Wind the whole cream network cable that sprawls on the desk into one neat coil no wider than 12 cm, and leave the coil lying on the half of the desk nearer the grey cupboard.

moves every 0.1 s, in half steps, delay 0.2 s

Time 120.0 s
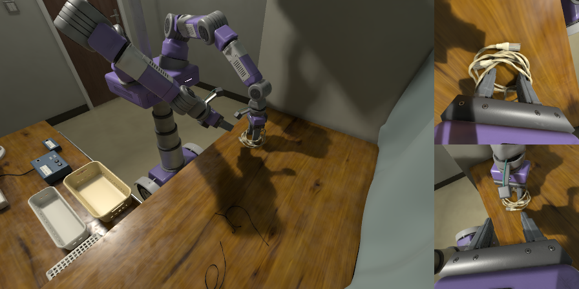C542 R509617411560568542557500418060e419527389 L541646425501600500480500598045e495544465

L500500500500502500490
L500500500500500500490
L500500500500500500490
hold
L500500500500500500479
hold
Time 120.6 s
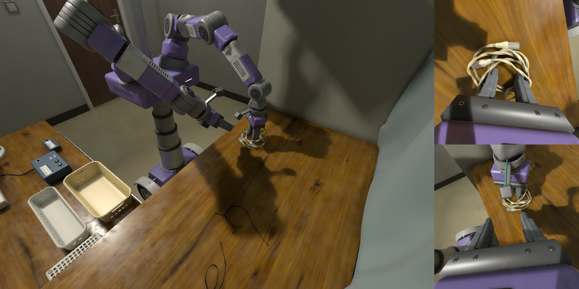C542 R509617411560568542557500418060e419527389 L541646425500600500478501598035e496543465

hold
hold
hold
hold
hold
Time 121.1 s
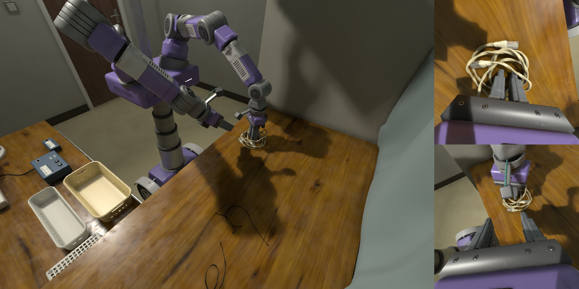C542 R509617411560568542557500418060e419527389 L541646425500600500478501598014e496543465

hold
L500496500
L498470501e489478497
L498442501
L498426501
L499426502
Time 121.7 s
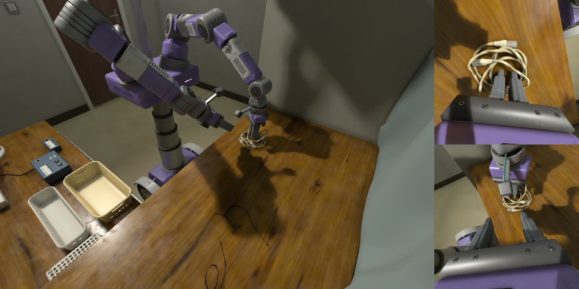C542 R509618411560568542557500418060e419527389 L541642425500600500478501598014e495542465

L498428501
L498434501
L498458501
hold
hold
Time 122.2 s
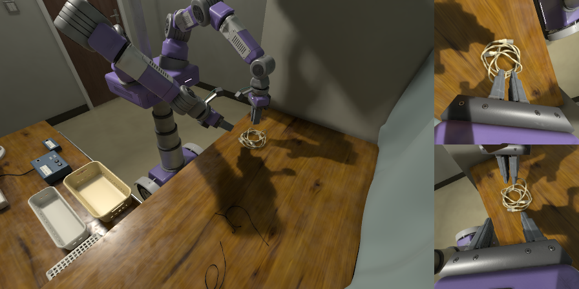C542 R509617411560568542557500418060e419527389 L540623425501600499478501598014e491528467

L502502499
L500502500500508500486
L500506500500548500500
L500510500501592502500
L502514499501612502500
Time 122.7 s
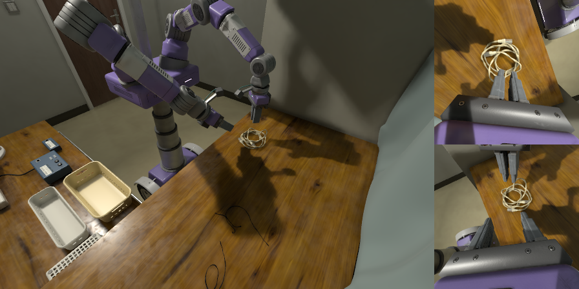C542 R509617411560568542557500418060e419527389 L540623425500600500485500599014e491527468

L501514498500616500500
L501512498500618500500
L499512498500616500500
L502512499500616500500
L502512499500616500500
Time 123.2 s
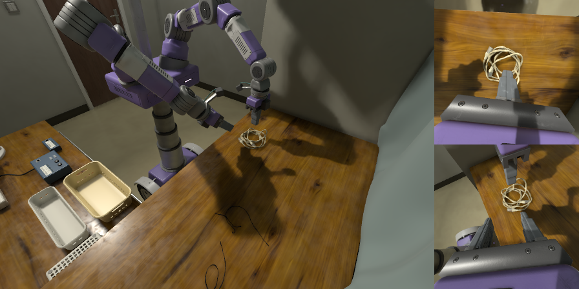C542 R509617411560568542557500418060e419527389 L541627425500600500578500563000e498528472

L499514498500616500500
L499514498500616500500e517512510
L501512498500616500500e517514508
L501512498498616501500e520514513
L500514500498616501500
